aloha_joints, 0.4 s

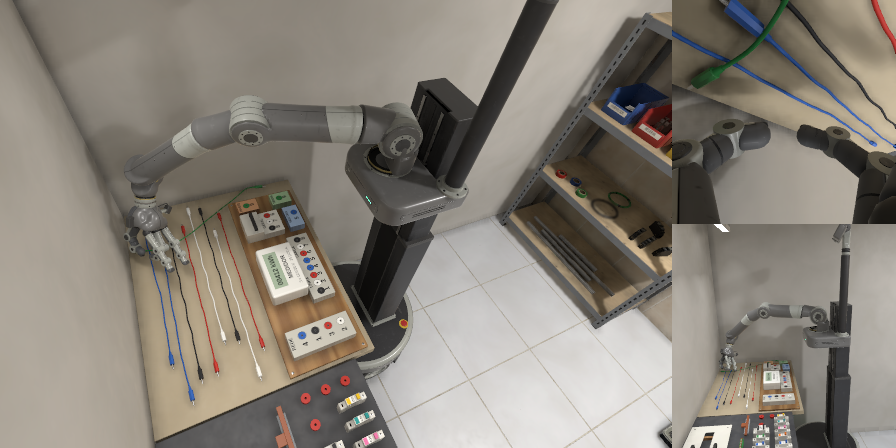R joints 15 80 -15 52 -106 -65 15, 789 -148 921, 25 42 -87, -66 74 16, 24, tips 0 -25 158, 30 124 157, 0 23 160, -30 124 157. Torso joints 973. Base. Camera 624 668 1952, -34 -55 -76, -90 42 11
[0.260, 1.402, -0.267, 0.902, -1.851, -1.140, 0.268, 0.16, 0.000, -0.025, 0.158, 0.030, 0.124, 0.157, 0.000, 0.023, 0.160, -0.030, 0.124, 0.157, 0.973, 0.000, 0.000, 0.000]

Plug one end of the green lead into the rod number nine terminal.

[0.256, 1.403, -0.272, 0.919, -1.840, -1.105, 0.259, 0.16, 0.000, -0.025, 0.158, 0.030, 0.124, 0.157, 0.000, 0.022, 0.160, -0.030, 0.124, 0.157, 0.973, 0.000, 0.000, 0.000]
